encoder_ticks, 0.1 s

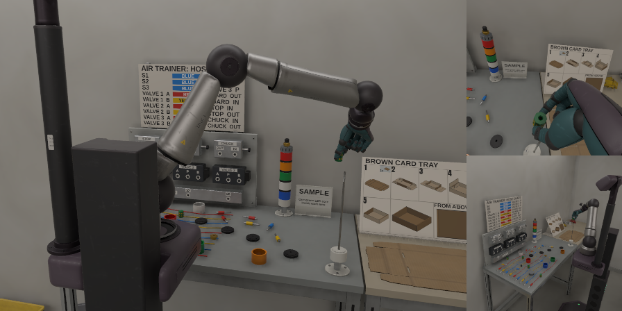R joints 70 32 0 70 45 71 -49, 385 -454 373, 18 39 -90, 90 -43 0, 9, tips 15 28 125, 15 61 125, 7 44 69, -10 41 61, -22 40 55. Torso joints 762. Base. Camera -793 -395 641, 95 21 -24, 22 -98 1
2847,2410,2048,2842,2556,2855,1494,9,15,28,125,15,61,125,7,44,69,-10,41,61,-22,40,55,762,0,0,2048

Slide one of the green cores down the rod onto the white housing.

2858,2446,2047,2820,2561,2847,1479,0,16,32,124,16,56,124,7,44,69,-10,41,60,-22,40,55,762,0,0,2048
